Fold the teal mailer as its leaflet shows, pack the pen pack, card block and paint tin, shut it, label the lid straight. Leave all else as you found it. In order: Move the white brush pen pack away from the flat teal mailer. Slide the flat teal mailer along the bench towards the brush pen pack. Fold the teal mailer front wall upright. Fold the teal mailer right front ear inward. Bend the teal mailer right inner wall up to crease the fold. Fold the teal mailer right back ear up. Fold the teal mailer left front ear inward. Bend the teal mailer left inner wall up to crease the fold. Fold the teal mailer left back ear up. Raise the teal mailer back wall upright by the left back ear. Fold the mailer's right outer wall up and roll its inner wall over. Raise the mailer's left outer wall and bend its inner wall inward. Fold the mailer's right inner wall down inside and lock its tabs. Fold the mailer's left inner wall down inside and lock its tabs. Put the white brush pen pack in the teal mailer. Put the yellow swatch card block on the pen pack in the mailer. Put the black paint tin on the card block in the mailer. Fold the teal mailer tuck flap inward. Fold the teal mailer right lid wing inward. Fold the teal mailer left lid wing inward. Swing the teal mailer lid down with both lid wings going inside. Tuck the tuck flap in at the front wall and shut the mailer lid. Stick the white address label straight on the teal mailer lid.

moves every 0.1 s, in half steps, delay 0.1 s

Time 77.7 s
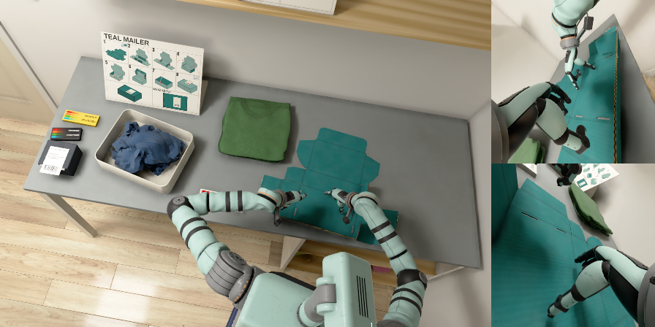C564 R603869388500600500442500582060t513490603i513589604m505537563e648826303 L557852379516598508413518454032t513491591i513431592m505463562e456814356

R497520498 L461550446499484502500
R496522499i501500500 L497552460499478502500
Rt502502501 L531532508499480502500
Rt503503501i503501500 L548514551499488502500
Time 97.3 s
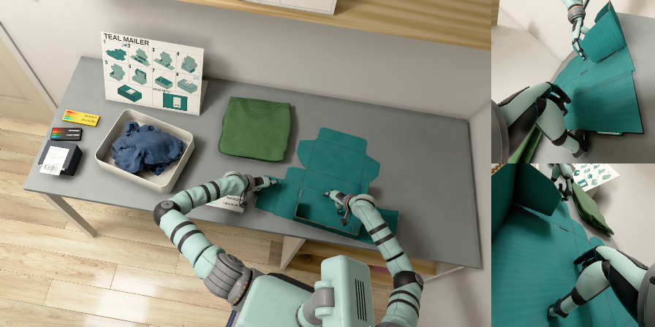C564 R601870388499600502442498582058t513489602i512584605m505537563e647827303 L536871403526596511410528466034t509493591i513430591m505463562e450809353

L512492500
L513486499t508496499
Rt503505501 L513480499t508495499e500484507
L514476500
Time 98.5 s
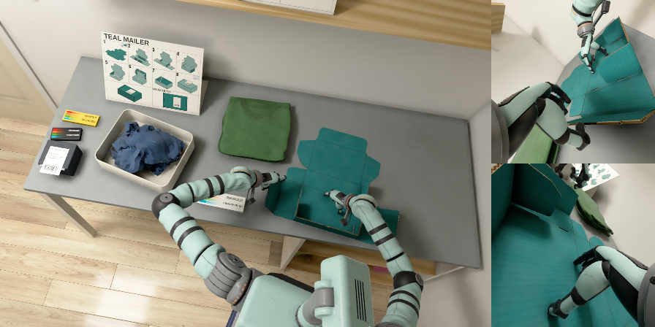C564 R601870388499600502442498582057t514490602i512583605m505537563e647827303 L544856401526596511410528466027t515486590i513430591m505463562e450801357

L525474509499504497500t502503500
L524470525501512498500t502504501
R502500501500500500500t501512504i502483503 L496512495499496502500t496504501e496508495
Rt501514504 L483524482499490502500t494504501
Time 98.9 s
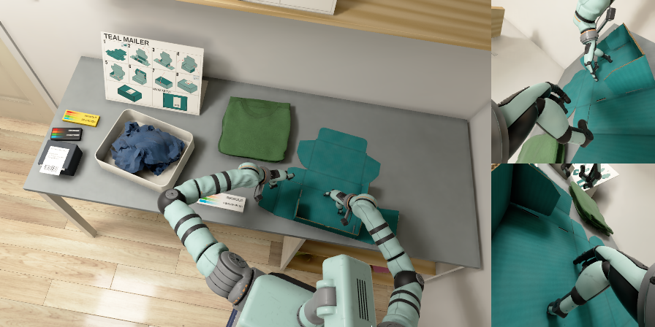C564 R602870388499600502443498582057t515491602i513583605m505537563e647827303 L551851402527596509409529470028t519487590i513430591m505463562e454800361

Rt500513503
Rt499512502
Ri500493501
R503504495t500500499i500504499 L512492500500504500500t499500500
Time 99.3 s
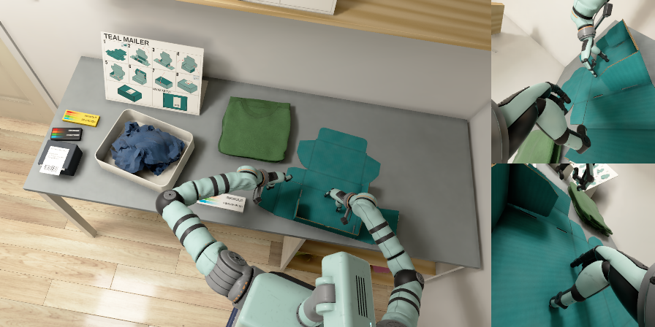C564 R601870389499600502443498582043t515499605i515573608m505537563e647827304 L548854400526596510410528466032t514491591i513430591m505463562e452801358

R506500494498500499500t500497498i499508498 L530478510501510498500
R508496491498498499500t501495498i499511497 L546476525501516498500
R509492489498498499500t500493499i499513496 L558490540500524500500
R508490491t498492499i499513496 L562504548500528500500
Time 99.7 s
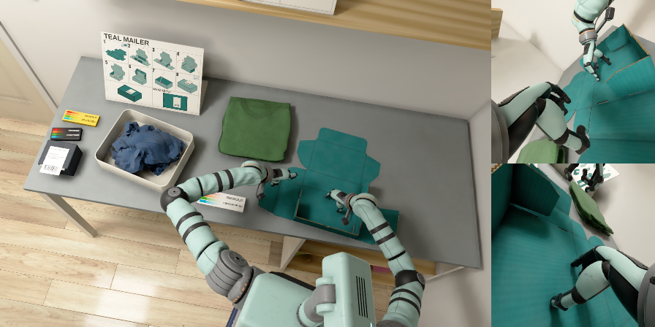C564 R602869388500600501442499582046t515498604i514577607m505537563e648827303 L554851403528596508408529472032t513491591i513430591m505463562e457801362

L557516552501528498500
Rt498496500i499506498 L540530545501524498500
L514544533502514501500
L494554524502506501500
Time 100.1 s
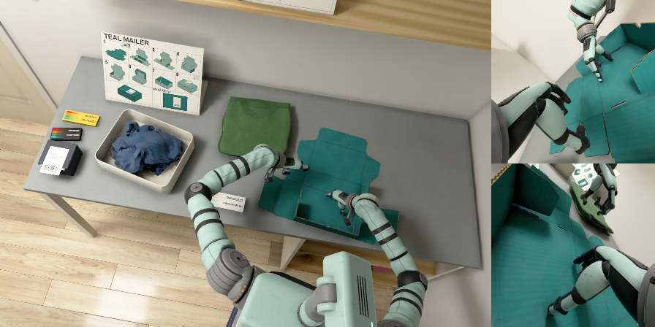C564 R604869387500600500442500581059t513490603i513586605m505537563e649826303 L566855415530596502405530492032t513491591i513430591m505463562e475810368

L482556520
L482546512502502501500
L491522506
hold
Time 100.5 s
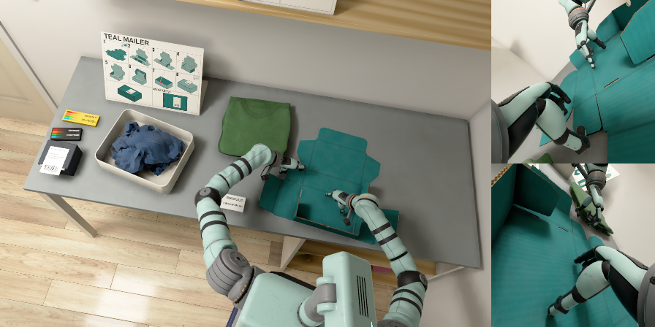C564 R603868387500600500442500581060t513490603i513587604m505537563e649826303 L563867419529596501404529496032t513491591i513430591m505463562e481817367

hold
hold
L499498497
hold
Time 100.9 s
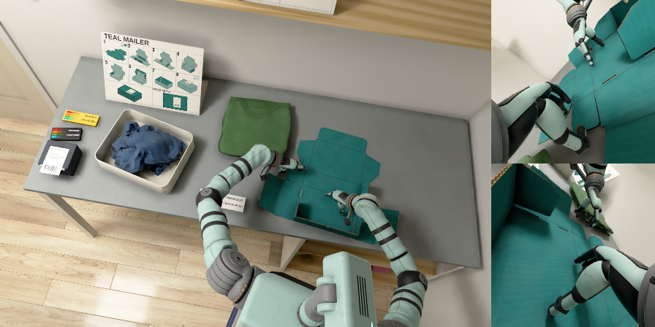C564 R603868387500600500442500581060t512490603i513587604m505537563e649826303 L563868420529596501404529496032t513491591i513430591m505463562e481817367

R499496497
R501496496
hold
hold
hold
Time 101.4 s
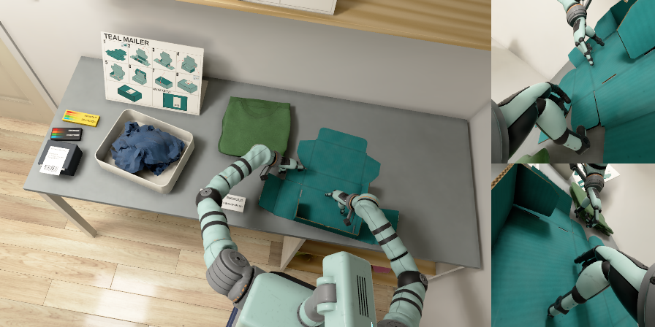C564 R603868387500600500442500581060t512490603i513587604m505537563e650826302 L563868420529596501404529496032t513491591i513430591m505463562e481817367

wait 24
R499510502 L502508497
R498524503 L502518497
R496522502 L502518497
R496518499498500499500 L502512497
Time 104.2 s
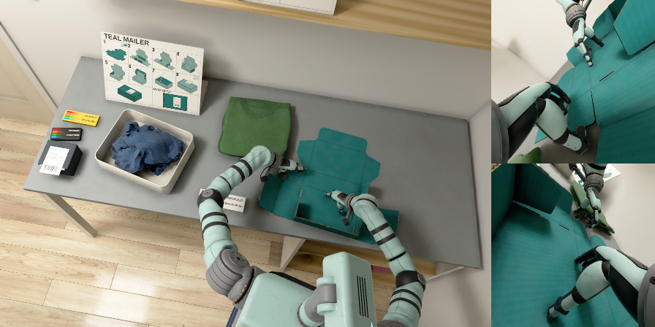C564 R603871387500600501442499581061t512488603i512587604m505537563e648827303 L563871420529596501404529496032t513491591i513430591m505463562e483819367

R496518499t501502501i501503499 L507506497
L511504498
Rt503503501 L516504498
Rt503504502i503504499 L518504498
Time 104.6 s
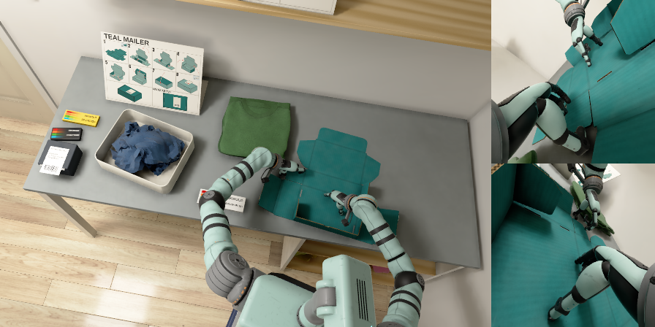C564 R602871387500600501442499581062t511487602i511587604m505537563e647827303 L564871419528596502404528496033t512492591i513430591m505463562e484819366

Rt504505502 L516504498499500497500
Ri504506498 Lt502497500
Rt505506502i505506498 L511502498t502496500
L511498498t502495500
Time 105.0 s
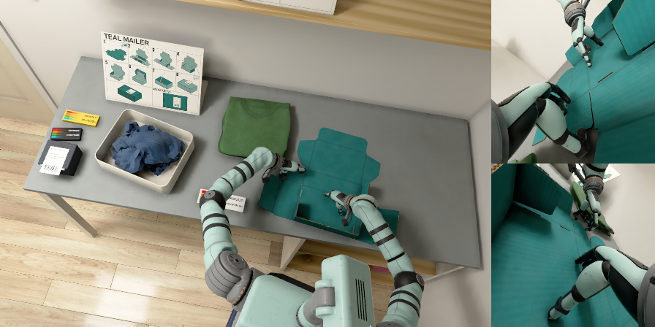C564 R602871388500600501442499581063t511487602i511587604m505537563e647828303 L565871419528596502404528496035t512494591i513430591m505463562e485819367

Rt505507502 L511494498
Rt504508503i504506498 L514488497t502494499
Rt504509503i504506498 L514482497t502493498
Rt504509503 L512476496t503492497
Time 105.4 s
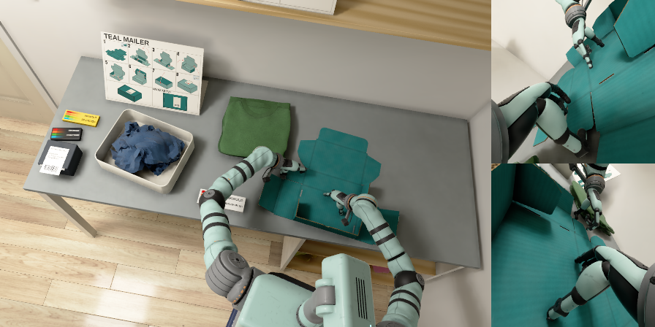C564 R602871388500600501442499581064t512486602i513589604m505537563e648827303 L565870419529596501404529496035t511494592i513430591m505463562e485819367

Rt504510503i504505498 L516472494
Rt504511503 L522470493t504493497
L527470491t504493497
Rt504511503 L533470490
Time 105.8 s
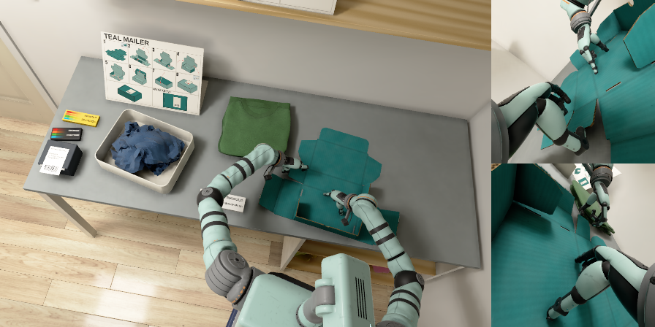C564 R603871388500600501442500582064t512487602i513589604m505537563e648827303 L566864419529596502404529496032t511491591i513430591m505463562e483816368

Rt504512504 L538472486t504495498
L540480486
Rt505513504 L542488487t504499499e517490506
L542494487t503502500
